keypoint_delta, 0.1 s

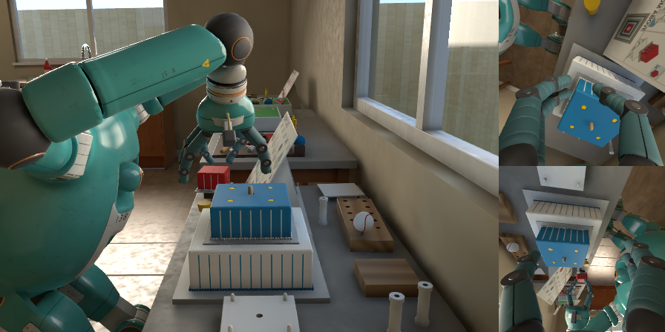R -46 202 744, -7 91 42, -99 0 -16, 126, tips 0 -72 145, 12 71 147, -12 71 147. L -73 249 1025, -12 99 -4, 93 13 34, 31, tips 0 24 146, 12 -23 146, -12 -24 147. Base. Camera 474, 0 26 97, 100 2 0

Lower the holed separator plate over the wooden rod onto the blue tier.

R502509498506501495496501497t500492497i500508497m500508497 L499500500505500502497499499t500500500i500499500m500500500 B500500500
